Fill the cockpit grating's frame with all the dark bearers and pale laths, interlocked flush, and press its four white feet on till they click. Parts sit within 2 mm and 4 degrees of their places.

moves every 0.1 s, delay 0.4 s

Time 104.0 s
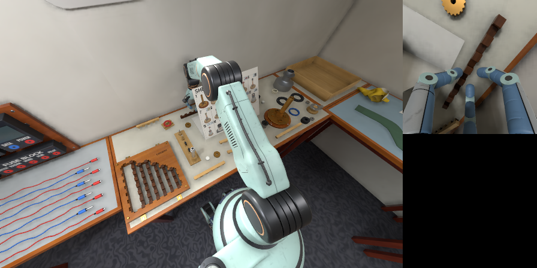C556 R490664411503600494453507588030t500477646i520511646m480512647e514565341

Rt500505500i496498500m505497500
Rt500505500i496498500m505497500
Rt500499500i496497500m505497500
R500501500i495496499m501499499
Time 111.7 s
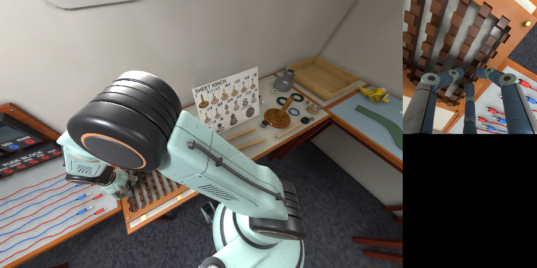C556 R419656288501600503410502457027t500479647i518511647m482511647e481533280

R546491546500516499500i501501500m499500500
R546493545500517499500t500499500
R547494546500517499500
R547495545500517499500
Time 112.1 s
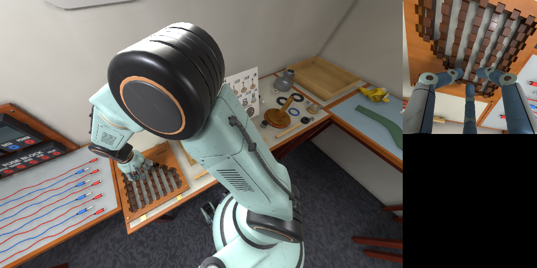C556 R438648306501600502402502479029t500477646i519511647m481511647e495524286

R548496544500517499500
R551498543500518499500
R554500537500519499500
R557503530500519499500
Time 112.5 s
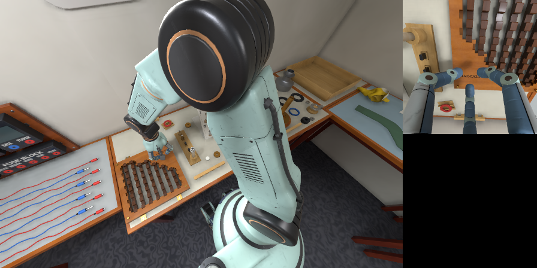C556 R458645326502600500400502504030t500477646i520512647m480511647e507520293

R560505525501520500500
R562507522501521500500
R563507520501521500500
R563507519501521499500
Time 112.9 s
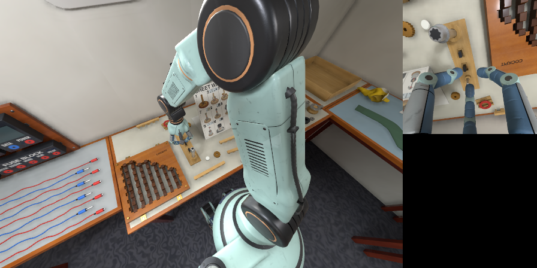C556 R482645341502600499405502532030t500476646i520512647m480511647e517518297

R563508518501521499500
R564509517500521500500
R563510517501520500500
R563511517501520499500
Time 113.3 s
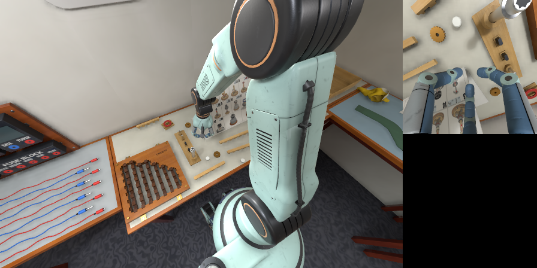C556 R509647350501600499420501560031t500476646i520512647m480511647e527516301

R561514517500520499500
R557516516501519499500
R540518511501513499500
R519517506500506499500
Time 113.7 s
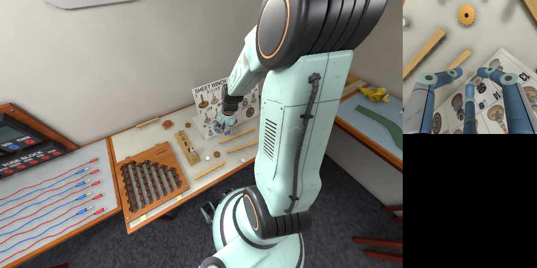C556 R537652357499600499442500581031t500476646i520512647m480511647e537518307

R506511502500502499500
hold
R500500500
hold
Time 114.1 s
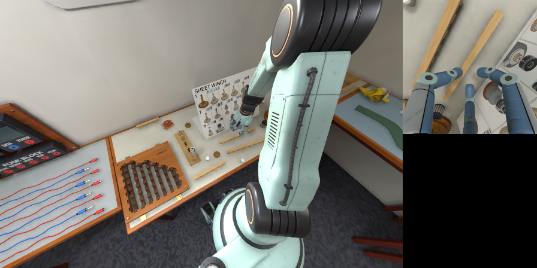C556 R554659361499600500459500591031t500476646i520512647m480511647e544524315

R500502500
R500509499
R501517498500499500500
R501518498
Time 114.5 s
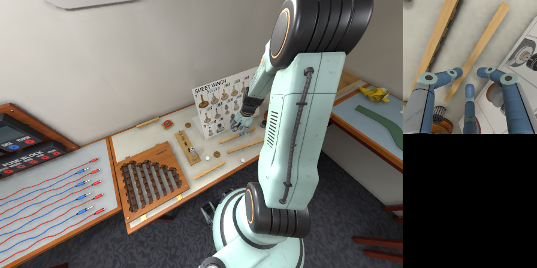C556 R555660361500600500460500591031t500476646i520512647m480511647e545524316

R501516499t500504500i496497500m504498500
R500509499
Rt500504500i496497500m504498500
R500500500t500504500i495497500m505497500
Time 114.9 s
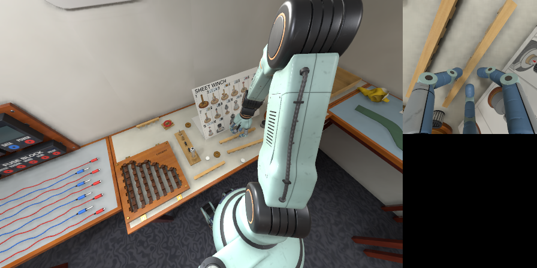C556 R555665361500600500459500591031t500476646i520512647m480511647e545527320

Rt500499500i495497500
Rt500499500i495497500m500499500
Ri494496499
Ri494496499
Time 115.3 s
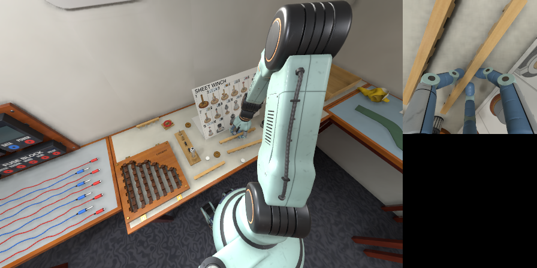C556 R555668361500600500459500591022t500480647i516509647m484509647e545529321

Ri494496499
Rt500503499i498498498m503499499
R500499500
R500494500
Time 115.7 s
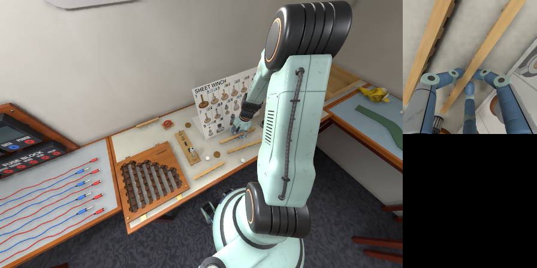C556 R555668361500600500459500591019t500479647i511507647m485508647e545529321

R500487500i500498499
R500474500
R500465500
R500475500
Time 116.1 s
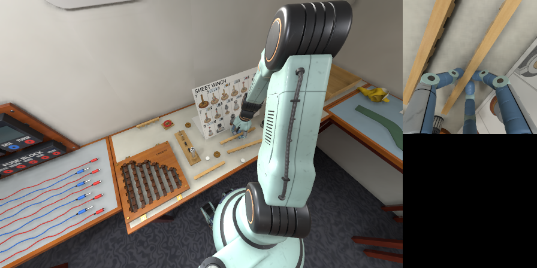C556 R555667361500600500459500591016t500479647i510507646m487508646e545528320

hold
R500500500m500498500
hold
R497499499
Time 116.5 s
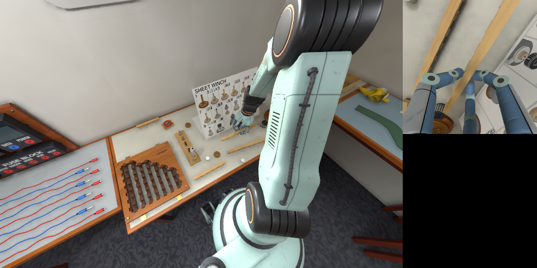C556 R555655361500600500459500591016t500479647i510507646m487508646e544521313

R485492497
R470484495
R455481492
R443481490
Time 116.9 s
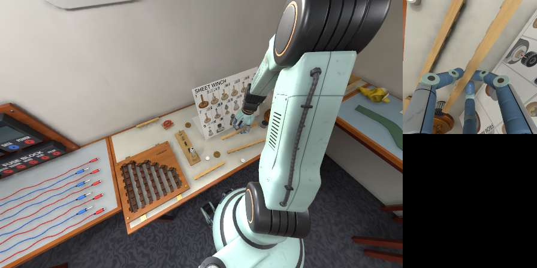C556 R554655360500600500459500591016t500479647i510507646m487508647e544521312

R439484488499500500500
R437486486499499500500
R437488484499498501500
R436490480499498501500
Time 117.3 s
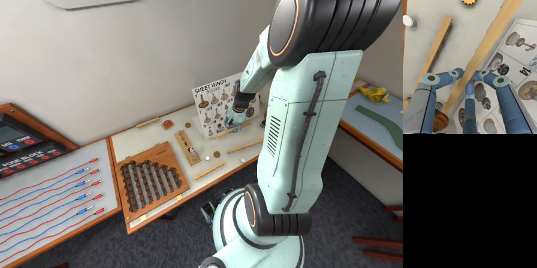C556 R536647358501600500459500591016t500479647i510507646m487508647e537517304

R437491477499497501500
R440492475499496500500
R442494472499496500500
R441496468499495501500
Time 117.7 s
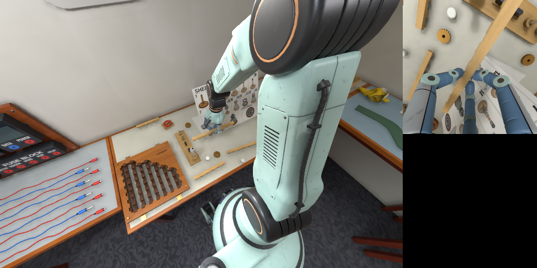C556 R509642351501600500457501590016t500479647i510507646m487508647e528515297

R443499465499495501500
R446503463499495501500
R449506459499495501500
R453508456499496501500
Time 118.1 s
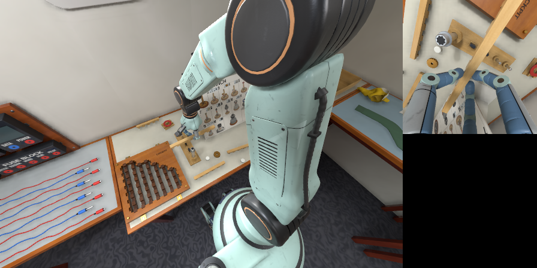C556 R483639339502600499451502587016t500479647i510507646m487508647e520514293

R458511449499499500500
R466512445499501500500
R477515441499504501500
R487518440498506501500
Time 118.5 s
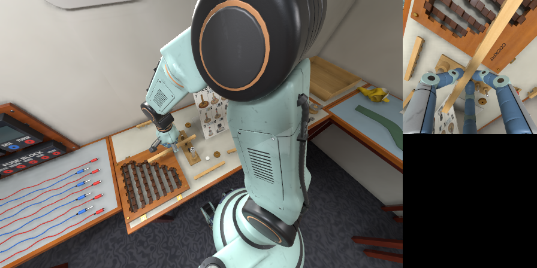C556 R461641322502600499445502584016t500479647i510507646m487508647e510517290

R493524440497507500500
R495529445497507499500
R497527465499505500500
R499522483
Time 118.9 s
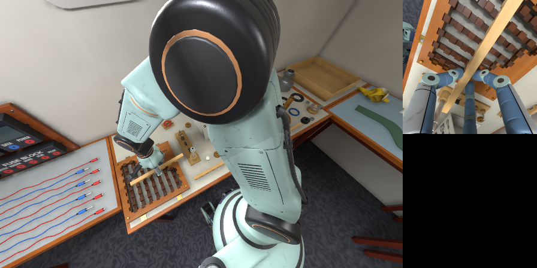C556 R450648297502600498450503586016t500479647i510507646m487508647e502518283

R500512495500501501500
hold
hold
R501500500
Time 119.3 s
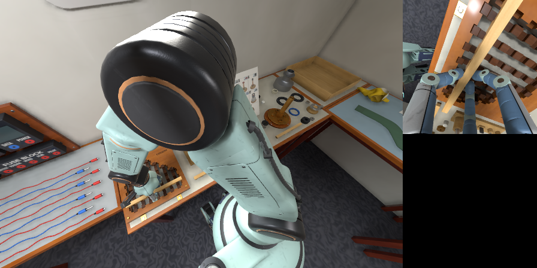C556 R448658281503600497456504590016t500479647i510507646m487508647e493523279

hold
R499502498501499499500
R498505497503498499500
R499506498502498499500
R500506500499500499500
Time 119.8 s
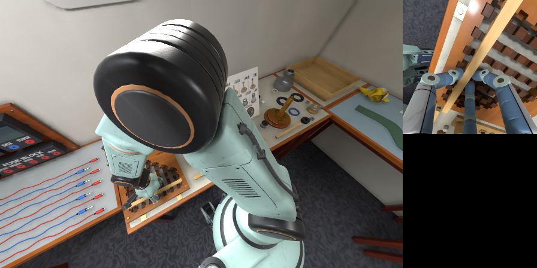C556 R449660280502600497456504590016t500479647i510507646m487508647e492523279

R500506501
R500507501
R500505500
hold
